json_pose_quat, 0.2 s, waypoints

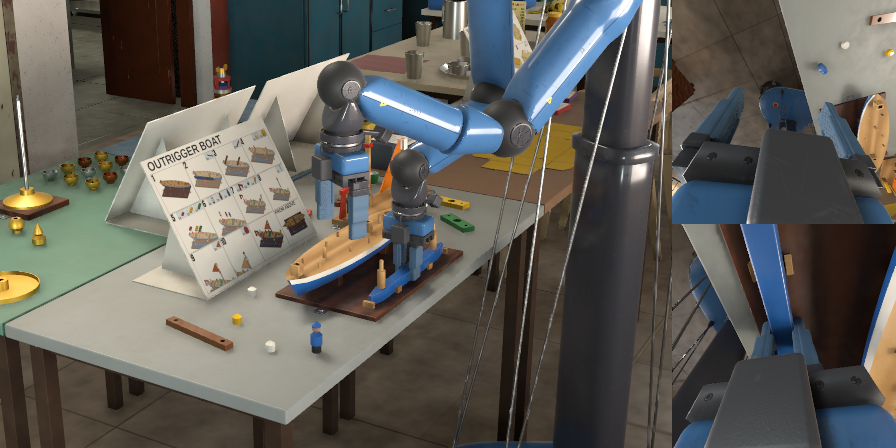R 291 -134 26, -1 -1 -100, 50 -87 0, 23. L 616 162 290, 0 0 -100, 0 -100 0, 94. Base. Camera 1439 1611 901, -46 -82 -35, -87 49 0
{"right": {"position": [0.291, -0.134, 0.026], "rotation": [0.002, 0.966, 0.259, -0.007], "gripper": 0.023}, "left": {"position": [0.616, 0.162, 0.290], "rotation": [0.000, -1.000, 0.000, -0.001], "gripper": 0.094}, "base": [0.000, 0.000, 0.000]}

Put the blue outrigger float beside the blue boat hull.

{"right": {"position": [0.292, -0.135, 0.022], "rotation": [-0.001, 0.966, 0.259, 0.002], "gripper": 0.012}, "left": {"position": [0.617, 0.162, 0.289]}, "base": [0.000, 0.000, 0.001]}
